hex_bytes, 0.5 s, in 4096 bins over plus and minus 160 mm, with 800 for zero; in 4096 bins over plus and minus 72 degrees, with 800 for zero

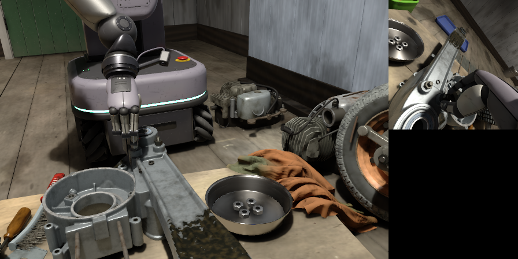R -116 253 555, 1 100 0, 13 0 -99, 9, tips 13 24 104, 13 54 106, 5 37 58, -8 34 53. Camera 465, -1 39 92, 100 4 0

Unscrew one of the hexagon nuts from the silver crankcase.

8007F88008007FCE85E3E8008008008008008008017FE81E80180080D
